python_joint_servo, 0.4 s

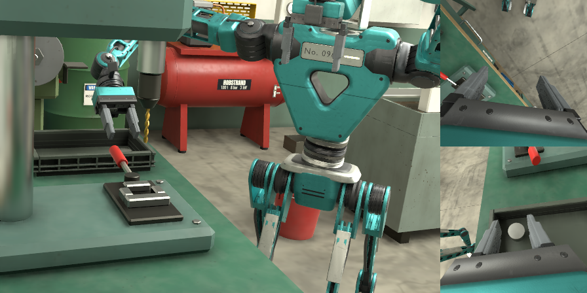R joints 54 103 -78 104 -25 41 -87, 395 -412 80, 54 60 -59, 74 -67 0, 51. L joints 128 14 -97 82 126 -97 69, 410 13 317, 0 0 -100, 0 100 0, 94. Torso joints 188. Camera 1684 278 509, -90 -31 -29, -35 93 10
right.servo_j([0.937, 1.791, -1.366, 1.819, -0.445, 0.708, -1.526])
right.gripper.move(0.051)
left.servo_j([2.226, 0.238, -1.691, 1.436, 2.196, -1.698, 1.200])
left.gripper.move(0.094)
torso.move(0.188)

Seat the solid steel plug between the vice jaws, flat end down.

right.servo_j([0.922, 1.732, -1.424, 1.788, -0.405, 0.655, -1.608])
right.gripper.move(0.050)
